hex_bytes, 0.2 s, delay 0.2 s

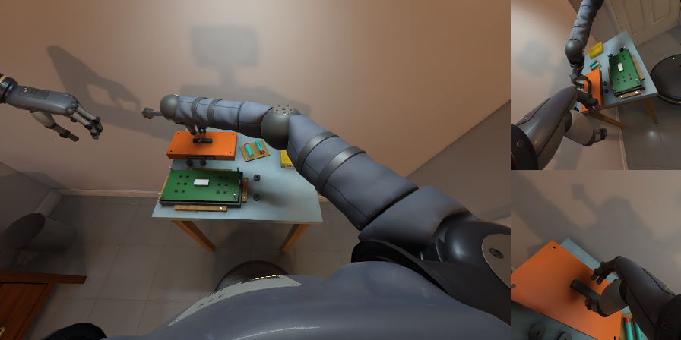R -223 484 515, 6 100 0, 4 0 100, 36, tips 14 21 125, 24 72 125, 6 72 126, -10 40 59, -21 39 54. L -475 331 351, 0 100 0, -95 0 -31, 36, tips 15 -21 125, 24 -72 125, 6 -72 126, -10 -40 66, -22 -39 60. Base. Head -14 55. Camera 564, 0 82 57, 100 0 0

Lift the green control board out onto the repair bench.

7735757EA7FE8357FE9A28008008008008008008007FC7F48008148297FB7FE8118008008008008008009E7800800800800800800800800800800800800800800800800800800800800
